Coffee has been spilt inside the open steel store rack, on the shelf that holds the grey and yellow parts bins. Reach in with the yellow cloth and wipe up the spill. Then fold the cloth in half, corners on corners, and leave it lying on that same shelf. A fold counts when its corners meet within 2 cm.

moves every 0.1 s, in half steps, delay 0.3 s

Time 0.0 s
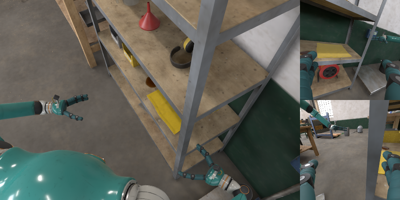C557 R534750328421514560561504579126t500425646i512574647m488574647e535726236 L402749398600507503504479402126t500575645i512426647m488426647e318691353

hold
R500502500 L500504500
R500510500e498508501 L499510498e498510501
R499518498e498518501 L499520498e496518499
R499524498498500501500e497526499 L499526498498500501500e496526499
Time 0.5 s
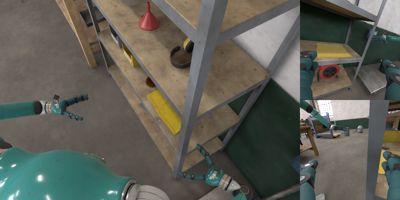C557 R534750328421514560561504579126t500425646i512574647m488574647e535726236 L401749398600507503504479402126t500575645i512426647m488426647e318691353

R500530500e498532501 L500530500e494532500
R500536500e500538500 L500536500e494538502
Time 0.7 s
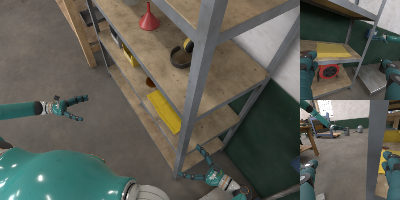C557 R534752328421514560561504579126t500425646i512574647m488574647e535727237 L401751398600507503504479402126t500575645i512426647m488426647e318691353

R499542498e500542500 L500542500e494542502
R500548500e499544503 L500546500e497546503
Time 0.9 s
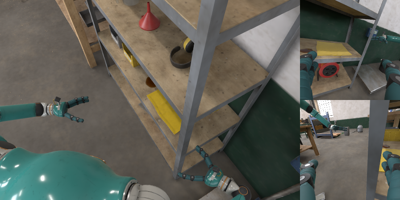C557 R534755328421514560561505579126t500425646i512574647m488574647e534729236 L401754398600507502504479402126t500575645i512426647m488426647e317694353

R500552500e498546505 L500552500e501552502
R500550500e498544505 L501550502e501550502
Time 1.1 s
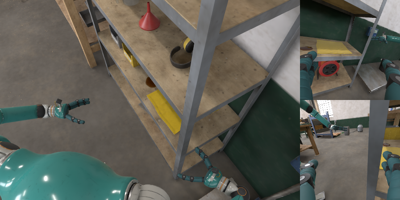C557 R534759327421514560561505579126t500425646i512574647m488574647e534733237 L401759398600507502504478402126t500575645i512426647m488426647e317699353

R500542500e499540503 L500542500e499542503
R500540500e501538502 L500538500e496538501
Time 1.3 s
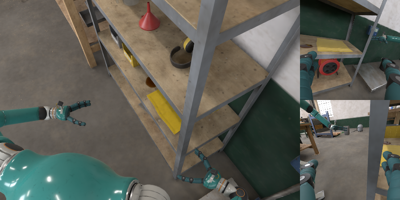C557 R534765327421514560561505579126t500425646i512574647m488574647e534738237 L401764398600507502504479402126t500575645i512426647m488426647e317704354

R500540500e501538502 L500540500e498540501
R501540502e499538503 L500542500e499540503
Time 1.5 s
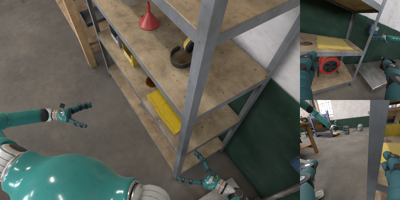C557 R534770327421514560561505579126t500425646i512574647m488574647e534743237 L401770398600507502504479402126t500575645i512426647m488426647e317709354

R499538503e499538503 L500538500e499538503
R500540500e499538503 L501540502e499540503
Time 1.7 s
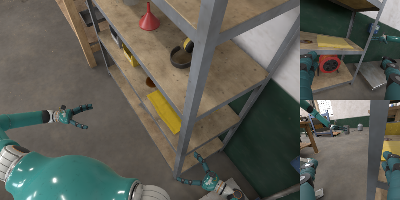C557 R534775327421514560561505579126t500425646i512574647m488574647e534747237 L401774398600507502504479402126t500575645i512426647m488426647e316714354

R500540500e498538501 L498540501e499540503
R500540500e500536500 L500538500e499538503
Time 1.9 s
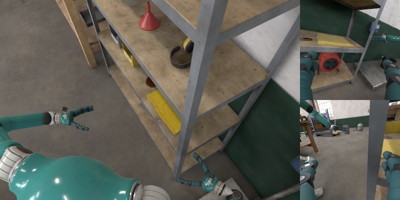C557 R534779328421514560561505579126t500425646i512574647m488574647e534751238 L401778398600507502504479402126t500575645i512426647m488426647e316718354

R500542500e499538503 L500542500e499540503
R500542500e499538503 L500544500e499542503
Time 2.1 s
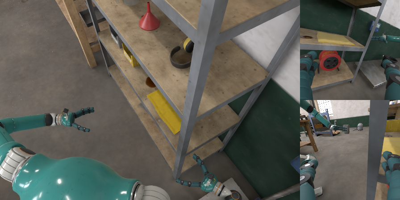C557 R534784327421514560561505579126t500425646i512574647m488574647e534756238 L401783398600507502504479402126t500575645i512426647m488426647e316722355

R501540502e499538503 L500542500e499540503
R501538502e501536502 L500538500e497536503
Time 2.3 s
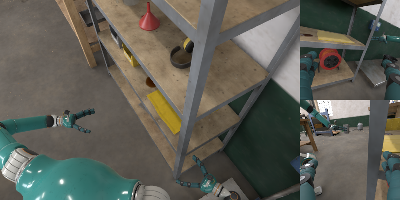C557 R534788327421514560561505579126t500425646i512574647m488574647e533760238 L401787398600507502504479402126t500575645i512426647m488426647e316727355

R500542500e499538503 L500542500e499540504
R500542500e499538503 L500542500e499540504
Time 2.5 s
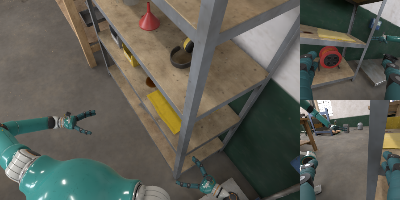C557 R534792327421514560561505579126t500425646i512574647m488574647e533764238 L401792398600507502504479402126t500575645i512426647m488426647e316731355

R500542500e499538503 L501540502e498540505
R500540500e500538500 L501538502e497538503
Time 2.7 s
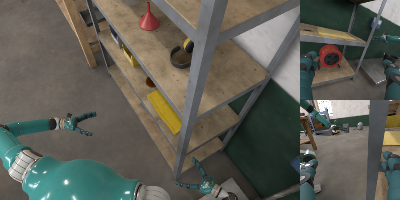C557 R534797328421514560561505579126t500425646i512574647m488574647e533768239 L401796398600507502504479402126t500575645i512426647m488426647e316735356

R500542500e499540503 L500542500e498540505
R500540500e498538501 L498542501e498538505
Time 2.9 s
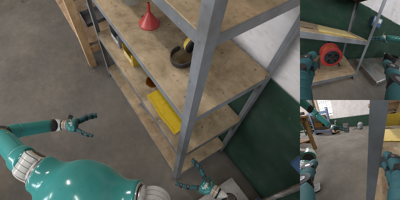C557 R534801328421514560561505579126t500425646i512574647m488574647e533772239 L401801398600507502504479402126t500575645i512426647m488426647e316740356

R500536500e500538500 L498536501e496536506
R500540500e501540502 L500540500e496538506
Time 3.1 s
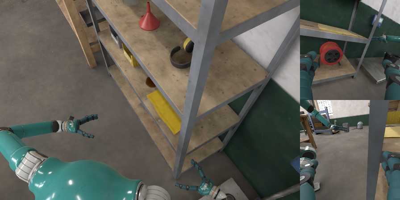C557 R534806328421514560561505579126t500425646i512574647m488574647e533776239 L402805398600507502504479402126t500575645i512426647m488426647e315744357

R500544500e499542503 L500544500e496540506
R501540502e499540503 L500540500e496538506
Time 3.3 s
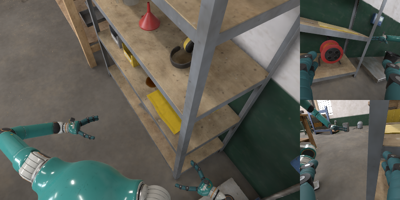C557 R534810328421514560561505579126t500425646i512574647m488574647e533781239 L401809398600507502504479402126t500575645i512426647m488426647e315748357

R500540500e499540503 L500538500e496538506
R500540500e499540503 L500540500e496538506
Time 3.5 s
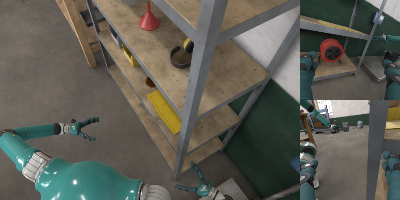C557 R534815328421514560561505579126t500425646i512574647m488574647e533785239 L401814398600507502504479402126t500575645i512426647m488426647e315752358

R500538500e500540500 L500540500e496536508
R500542500e499540503 L501542502e496538508
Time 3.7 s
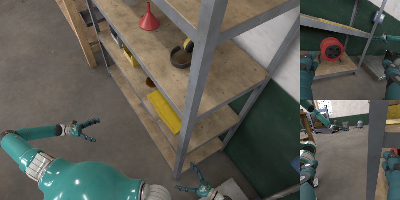C557 R534818328421514560561505579126t500425646i512574647m488574647e533789239 L401817398600507502504479402126t500575645i512426647m488426647e314756358

R500540500e499540503 L501538502e496538506
R500536500e498538501 L500534500e496534506
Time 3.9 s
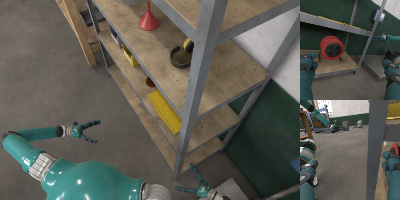C557 R534823328421514560561505579126t500425646i512574647m488574647e533794240 L401823398600507502504479402126t500575645i512426647m488426647e314761359

R500532500e500536500 L500530500e496528506
R500526500502500499500e499532498 L500524500e496524506
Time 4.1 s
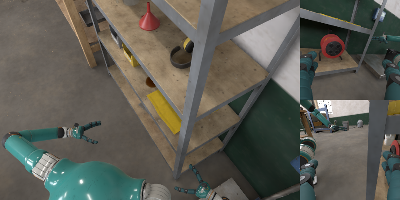C557 R534828328421514560561505579126t500425646i512574647m488574647e533798240 L402827399600507502504479402126t500575645i512426647m488426647e314765360

R500518500e498522501 L498518501502498499500e497518503
R500510500e498512501 L500510500e498512501
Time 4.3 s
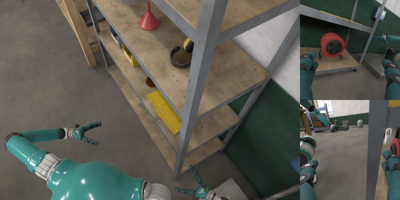C557 R534832328421514560561505579126t500425646i512574647m488574647e532802240 L402831398600508502504479402126t500575645i512426647m488426647e313769361

hold
hold
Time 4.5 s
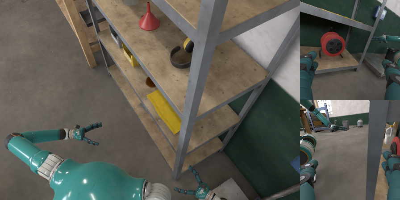C557 R534834328421514560561504579126t500425646i512574647m488574647e532806240 L402833399600507502504479402126t500575645i512426647m488426647e312771361

hold
hold
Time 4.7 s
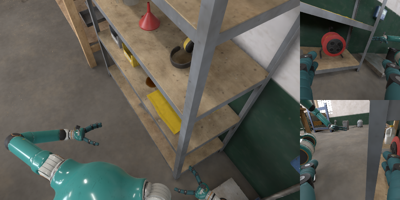C557 R534835328421514560561504579126t500425646i512574647m488574647e532807240 L402834399600507503504480402126t500575645i512426647m488426647e312772361

E497497
E480483
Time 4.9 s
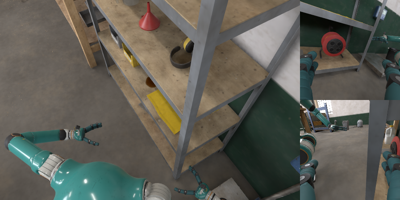C557 R534835328421514560561504579126t500425646i512574647m488574647e532807240 L402834399600507503504480402126t500575645i512426647m488426647e312772361

E456462
E437446
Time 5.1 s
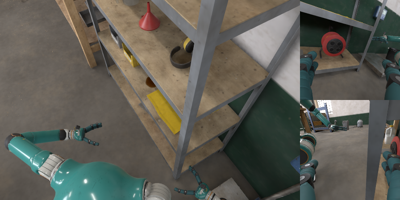C557 R534835328421514560561504579126t500425646i512574647m488574647e532807240 L402834399600507503504480402126t500575645i512426647m488426647e312772361

E439447
E459465
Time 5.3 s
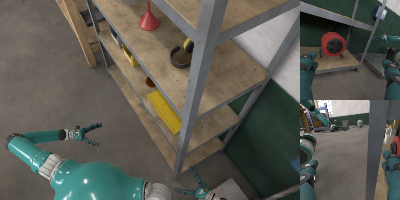C557 R534835328421514560561504579126t500425646i512574647m488574647e532807240 L402834399600507503504480402126t500575645i512426647m488426647e312772361

hold
hold
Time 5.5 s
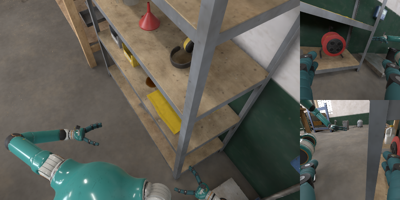C557 R534835328421514560561504579126t500425646i512574647m488574647e532807240 L402834399600507503504480402126t500575645i512426647m488426647e312772361

hold
hold
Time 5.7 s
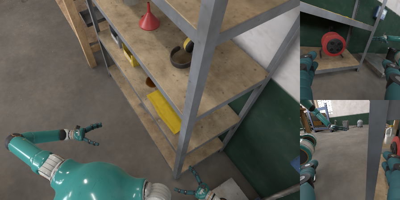C557 R534835328421514560561504579126t500425646i512574647m488574647e532807240 L402834399600507503504480402126t500575645i512426647m488426647e312772361

hold
hold
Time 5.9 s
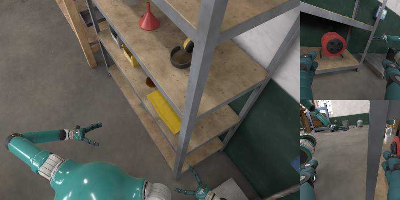C557 R534835328421514560561504579126t500425646i512574647m488574647e532807240 L402834399600507503504480402126t500575645i512426647m488426647e312772361

R514496505496502498500t500506500i500494500m500494500 L512490506500496503500t500494500i500506500m500506500
R531490512491502494500t500512500i500488500m500488500 L528478514500490507500t500488500i500512500m500512500
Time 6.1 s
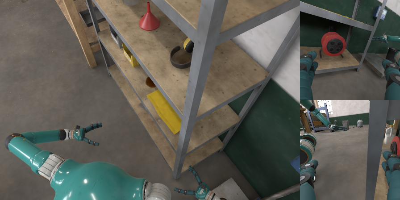C557 R534835328421514560561504579126t500425646i512574647m488574647e532807240 L402834399600507503504480402126t500575645i512426647m488426647e312772361

R551484519484504489500 L548462524502482513500t500488500i500512500m500512500
R566476528479506485500t500510499i500490499m500490499 L564450532501476519500t500490500i500511500m500511500
